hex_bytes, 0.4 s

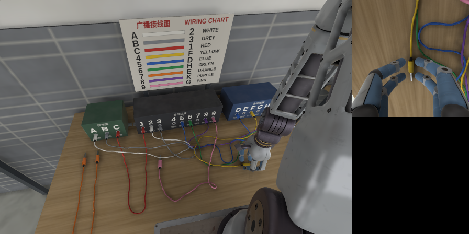R 297 608 313, -1 100 -2, -11 2 99, 19, tips 19 -17 146, 18 18 146, -18 18 146, -18 -18 146. Base. Head -10 47. Camera 637, 0 73 68, 100 0 0

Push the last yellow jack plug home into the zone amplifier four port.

8B87FB81D818808744DBC8008008008007FE80C800800800800800800800800800800800
